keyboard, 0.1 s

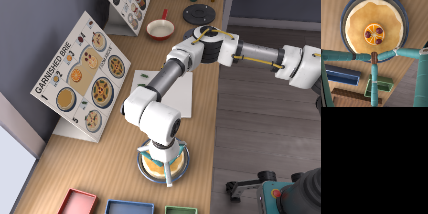R -19 790 313, 0 100 0, 93 0 -36, 18, tips 0 -16 167, 13 7 167, -14 8 167. Camera 841, -4 81 58, 100 5 0

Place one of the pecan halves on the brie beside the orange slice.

> f6 x15
